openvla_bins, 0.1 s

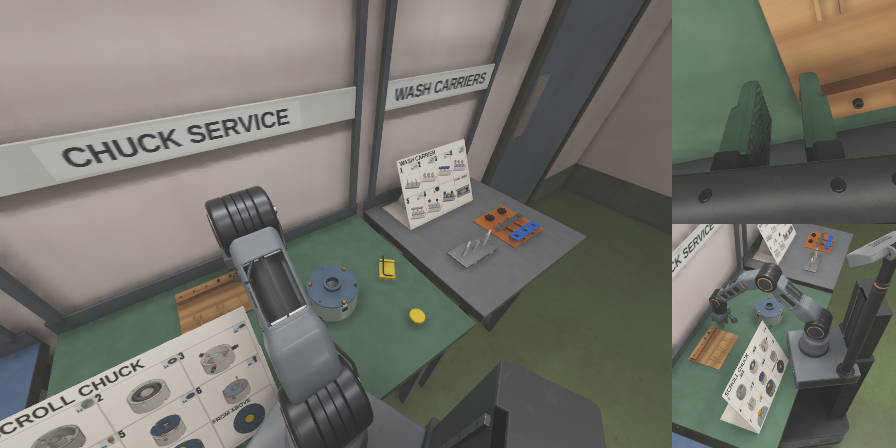R -291 156 857, 1 76 65, -92 27 -29, 24. Base. Head -59 41. Camera 765, 0 -76 -65

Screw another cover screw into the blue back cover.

115 129 132 129 123 124 64 128 128 128 128 128
